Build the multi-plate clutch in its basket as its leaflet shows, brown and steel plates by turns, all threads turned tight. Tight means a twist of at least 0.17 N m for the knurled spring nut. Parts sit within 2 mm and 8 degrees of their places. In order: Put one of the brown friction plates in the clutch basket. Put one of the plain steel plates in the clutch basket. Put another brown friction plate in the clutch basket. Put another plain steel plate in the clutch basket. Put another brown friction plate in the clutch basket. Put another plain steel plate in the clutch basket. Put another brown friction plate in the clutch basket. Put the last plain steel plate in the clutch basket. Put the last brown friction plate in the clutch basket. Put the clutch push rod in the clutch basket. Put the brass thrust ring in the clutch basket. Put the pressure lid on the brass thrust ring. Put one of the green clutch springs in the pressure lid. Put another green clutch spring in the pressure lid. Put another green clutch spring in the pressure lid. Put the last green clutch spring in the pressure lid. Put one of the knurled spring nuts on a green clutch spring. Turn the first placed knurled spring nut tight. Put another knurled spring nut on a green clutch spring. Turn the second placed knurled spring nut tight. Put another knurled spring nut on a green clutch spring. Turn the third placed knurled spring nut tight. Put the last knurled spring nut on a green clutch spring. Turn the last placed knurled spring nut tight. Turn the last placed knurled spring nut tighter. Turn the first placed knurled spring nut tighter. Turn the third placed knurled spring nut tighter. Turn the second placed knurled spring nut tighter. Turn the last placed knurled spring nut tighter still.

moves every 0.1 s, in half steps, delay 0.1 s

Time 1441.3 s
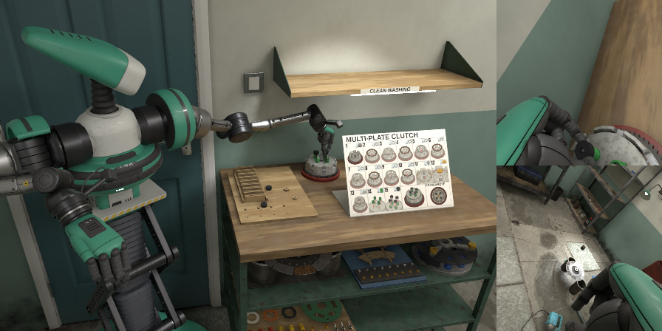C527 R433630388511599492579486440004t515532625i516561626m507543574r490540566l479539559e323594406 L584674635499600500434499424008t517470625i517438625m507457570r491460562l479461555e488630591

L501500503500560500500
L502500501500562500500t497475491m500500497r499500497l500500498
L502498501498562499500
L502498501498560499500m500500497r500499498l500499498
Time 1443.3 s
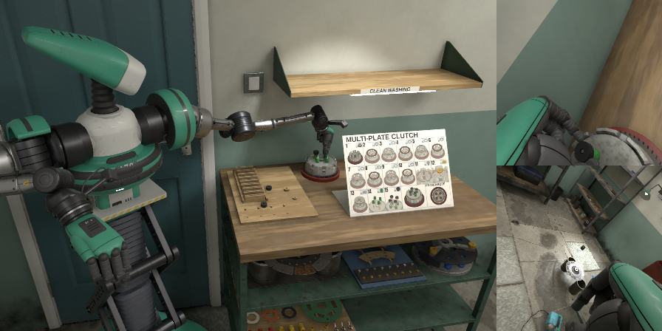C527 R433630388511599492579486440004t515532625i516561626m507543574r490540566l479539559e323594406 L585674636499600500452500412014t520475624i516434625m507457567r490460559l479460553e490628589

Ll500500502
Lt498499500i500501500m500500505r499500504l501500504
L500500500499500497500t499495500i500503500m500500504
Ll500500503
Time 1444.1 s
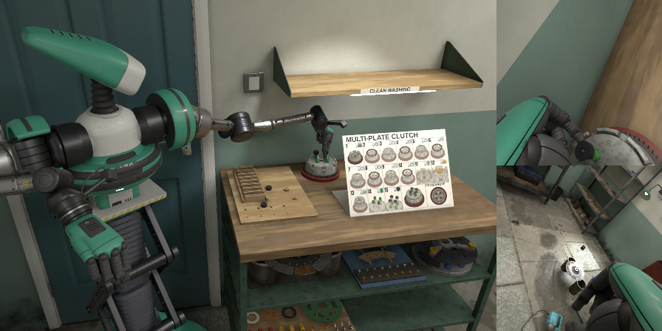C527 R433630388511599492579486440004t515532625i516561626m507543574r490540566l479539559e323594406 L584674636501600500451500413012t515474625i515436626m506457574r490460566l478461559e490629589

L500500500500512500500t501483496i502512495m500500497r500499498l501500498
L500500500500520500500t502475492i504521491r500500497
L500498500500534500500t502474490i504522490m500500497l501500497e481508516
L500498500500550500500t501474490i504524490m500500497r500500497
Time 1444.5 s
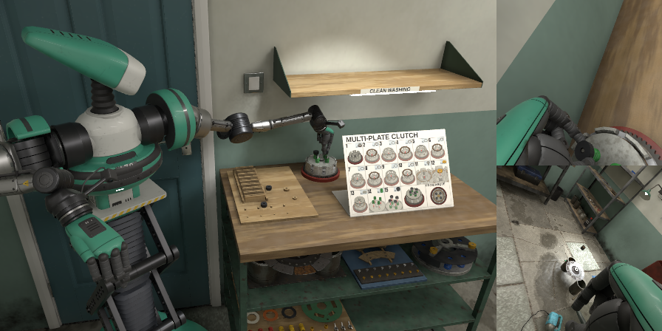C527 R433630388511599492579486440004t515532625i516561626m507543574r490540566l479539559e323594406 L584674635500600500442500419009t517471624i516438625m506456572r490460564l479461558e488630590

L502498501500560500500t500475491m500500497r500500497l501500498
L502498501498562499500t497475491m500500497r500500497l500500498
L502498501500560500500m500500497r500499497l500500498
L502500501500560500500
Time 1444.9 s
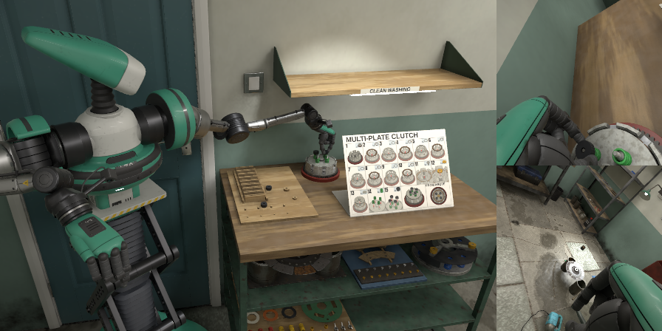C527 R432630388511599492579486440004t515532625i516561626m507543574r490540566l479539559e323594406 L585674635501600499414500449008t520470624i516439625m506456568r490460560l479461555e484632593

L498500503500562500500i504522491m500500497r500499497l500499498
L498498503500558500500t494474490m500500497
L498498503500536500500
L498500503500514500500t490475491m500499498r500499499l500499499
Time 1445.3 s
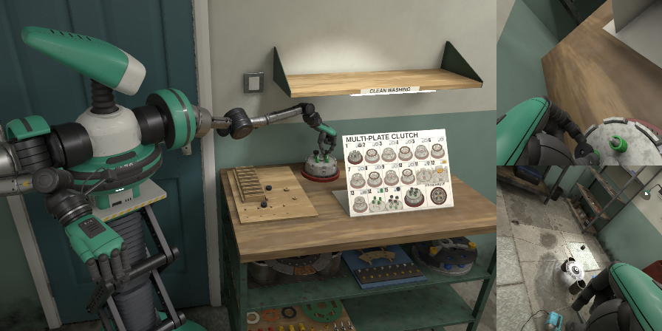C527 R433630388511599492579486440004t515532625i516561626m507543574r490540566l479539559e323594406 L585674635500600499401500487007t523469624i517440625m506456564r490459557l478460552e487627593

hold
hold
Lt492482494i502517494r500499499
Lt497494498i501506498r500500499
Lt500501500i500499500r500501500
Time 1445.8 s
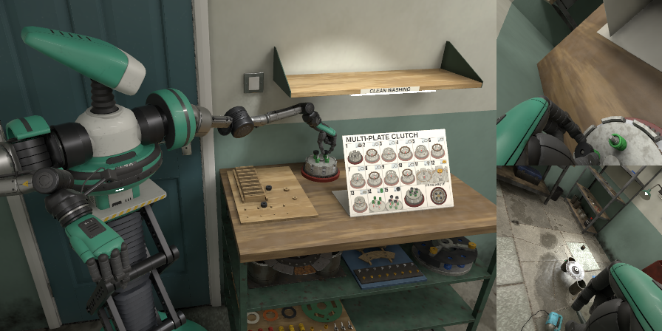C527 R433630388511599492579486440004t515532625i516561626m507543574r490540566l479539559e323594406 L585674635501600499401501490007t524469624i516439625m506455563r490458556l478459552e488625593

Lt499501500i500499500
L498500503t498501500i500499500
Lt498502500i500498500
Lt498503500i500496500
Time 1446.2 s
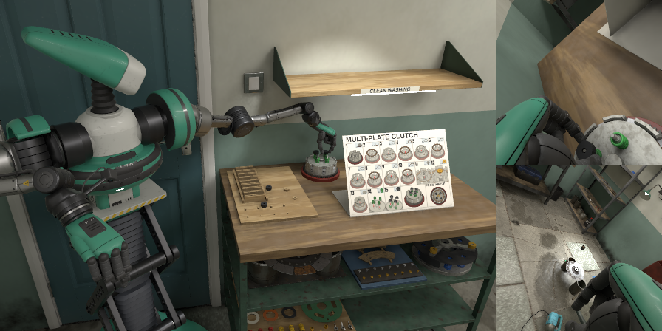C527 R433630388511599492579486440004t515532625i516561626m507543574r490540566l479539559e323594406 L585674636501600499401501490012t524473625i517437625m506455563r490459557l478459552e488625593

hold
Lt498502500i500499500m500501502r500500502l500501501
Lt495501500i499499500m500501506r500501504l500500503
Lt494500500i499499500r500502504l500501504
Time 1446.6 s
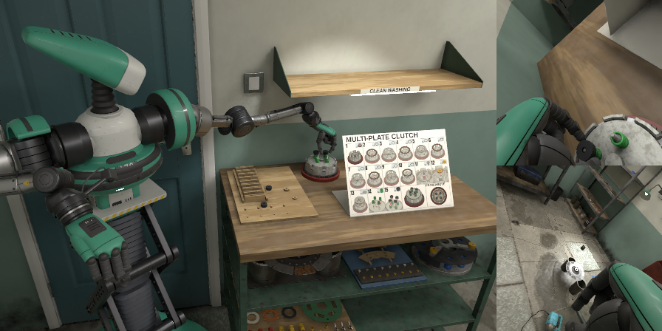C527 R433630388511599492579486440004t515532625i516561626m507543574r490540566l479539559e323594406 L584674636500600499401500490015t522475625i516434625m506456564r490459558l478459552e489624593

Lt495500500m500500506r500500505l500501502
Lt497500500i499499500m500500502r500500504l501502503
Lm500500502r500499503l501501504
Lt499500500m500500502r500500502
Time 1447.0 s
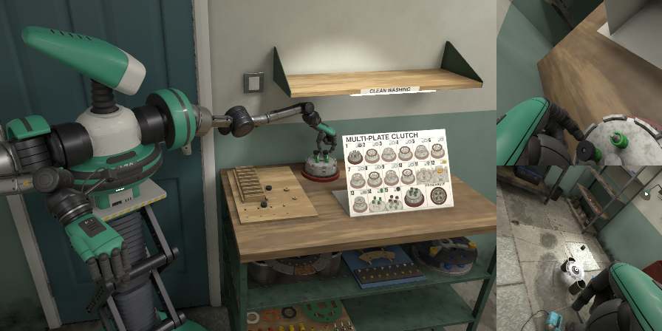C527 R433630388511599492579486440004t515532625i516561626m507543574r490540566l479539559e323594406 L584674636500600499401500490016t516475625i515432625m507456570r490460563l478461556e489624593

L500498500500498500500t499499500r500500502
L501498498502482501500m500500502
L500498496502460501500m500500502
L499500497502434501500
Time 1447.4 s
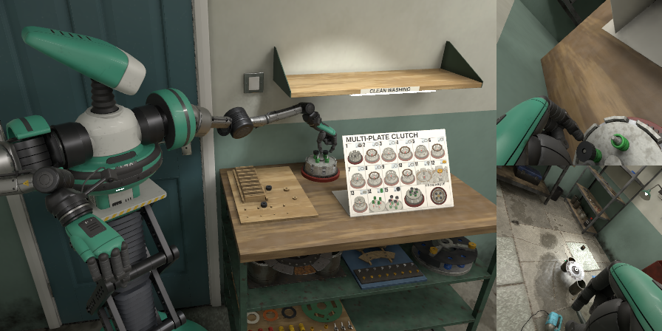C527 R433630388511599492579486440004t515532625i516561626m507543574r490540566l479539559e323594406 L585674635500600500402500481015t515475625i515432625m507457572r490460566l479461559e488626593

L500500500500420500500
L500498500501444498500
hold
L500500500500496500500
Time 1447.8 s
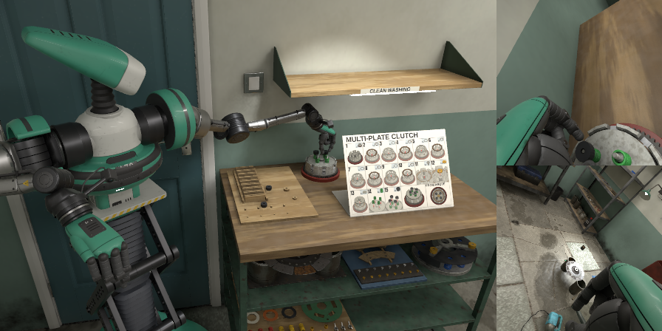C527 R433630388511599492579486440004t515532625i516561626m507543574r490540566l479539559e323594406 L584674635500600501418500442015t515474625i515432625m507457573r490460566l479461559e485631593

hold
hold
L500498500498500499500t500496500i500502500
Lt500494500i500505500
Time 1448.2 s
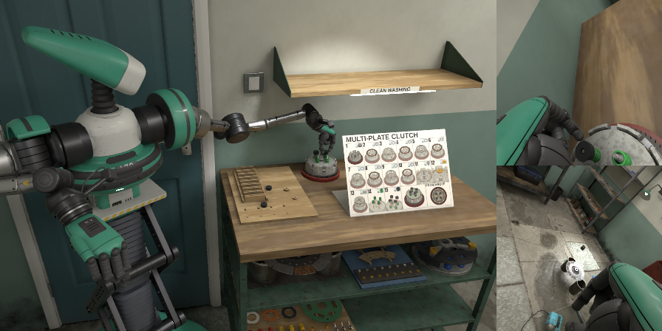C527 R433630388511599492579486440004t515532625i516561626m507543574r490540566l479539559e323594406 L584674635500600500419500442015t515474625i515432625m507457574r490460566l479461559e485631593

Lt500499500
L502500501500504500500i500505500
L502500501500506500500t500496499i500501500
L500500500500506500500t501484496i502511497m500500499r500499499l500500499
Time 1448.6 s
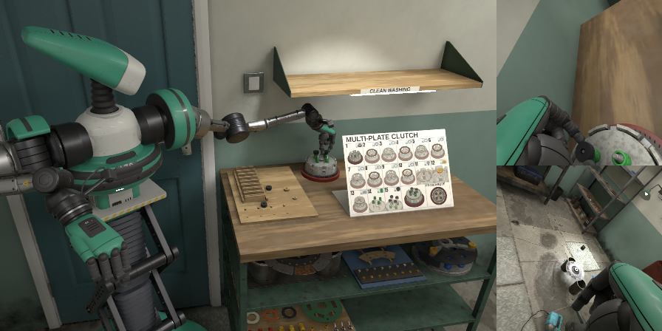C527 R433630388511599492579486440004t515532625i516561626m507543574r490540566l479539559e323594406 L585674635500600500418500443013t515474625i515436626m507457574r490460566l479461559e485631593

L500500500500508500500t502474492i503519493m500500497r500500497l501500497
L500500500500514500500t503469488i505525489
L501500503500524500500t503468487i505526488m500500497r500500497l501499497
L501498503500534500500t502469488m500500497r500500497
